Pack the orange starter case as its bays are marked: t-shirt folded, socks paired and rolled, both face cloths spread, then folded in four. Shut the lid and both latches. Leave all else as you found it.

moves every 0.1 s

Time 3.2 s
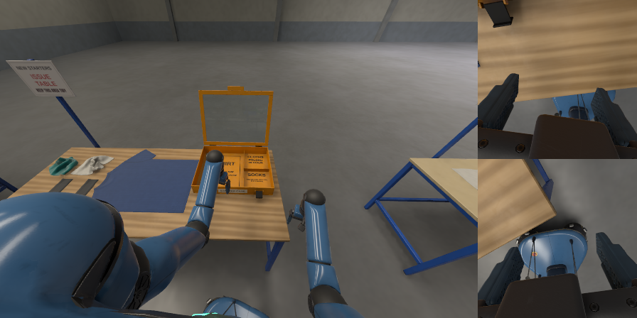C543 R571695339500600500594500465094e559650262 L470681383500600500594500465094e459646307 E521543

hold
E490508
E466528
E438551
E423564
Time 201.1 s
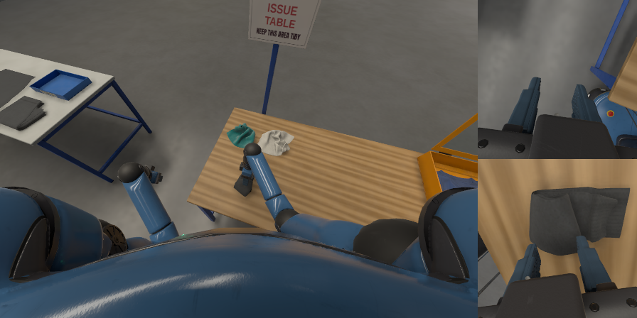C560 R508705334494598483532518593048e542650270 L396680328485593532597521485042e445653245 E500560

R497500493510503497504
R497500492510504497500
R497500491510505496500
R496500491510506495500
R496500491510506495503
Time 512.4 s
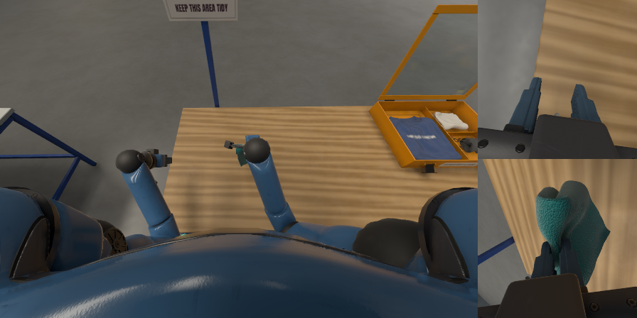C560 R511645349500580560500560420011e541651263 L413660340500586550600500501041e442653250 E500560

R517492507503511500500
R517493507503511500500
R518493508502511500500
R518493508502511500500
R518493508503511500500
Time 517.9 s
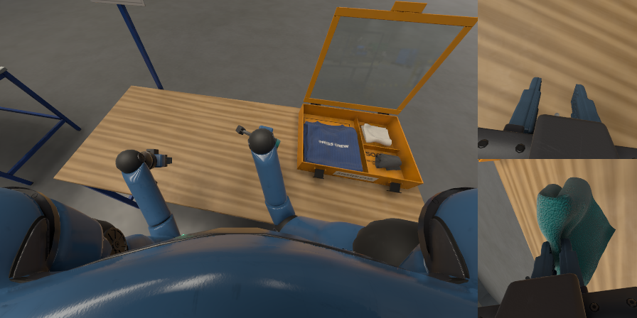C560 R525639356519576562478564427011e540650269 L413660340500586550600500501041e442653251 E500560

B490441511
B490442510
B491443510
B491445510
B491447509
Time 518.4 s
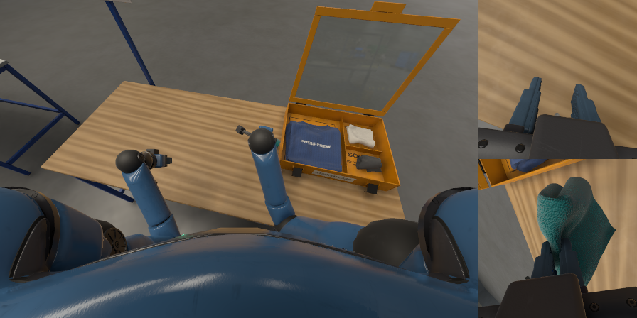C560 R525639356519576562477564427011e540650268 L413660340500586550600500501041e442653251 E500560

B492448509
B492450509
B492452509
B492455508
R499499500 B493456508
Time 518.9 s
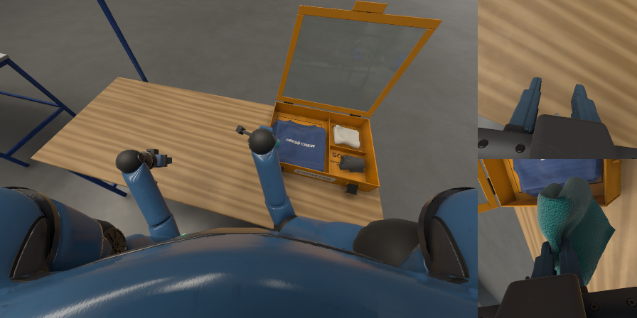C560 R525640355519576562477564427011e540650268 L413660340500586550600500501041e442653250 E500560

B493459507
B493461507
B494464506
B495466506
L499500500 B495469506
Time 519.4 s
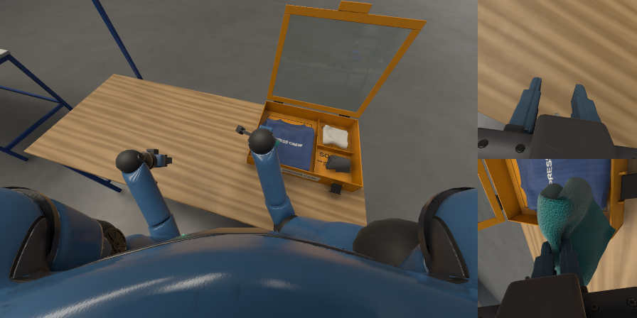C560 R525639356519576562477564427011e542650268 L413660340500586550600500501041e443653250 E500560

B495472505
B495475504
B496478504
B497481504
B498483503
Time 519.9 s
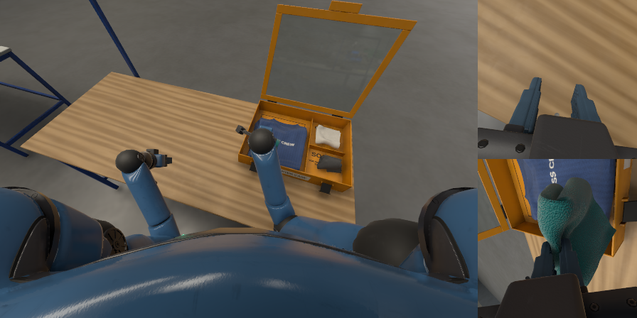C560 R525639356519576562477565427011e540650269 L413660340500586550600500501041e442653251 E500560

B498486502
B498490502
B498494501
B499497501
hold
